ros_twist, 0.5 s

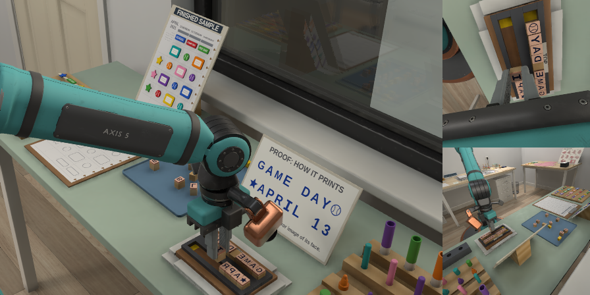R 380 -221 810, 0 0 -100, 96 -29 0, 19. Camera -314 -647 1536, 72 44 -53, 53 -85 2

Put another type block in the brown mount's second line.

twist: {linear: {x: 0.000, y: -0.003, z: -0.042}, angular: {x: 0.00, y: 0.00, z: 0.00}}
gripper: {position: 0.000}
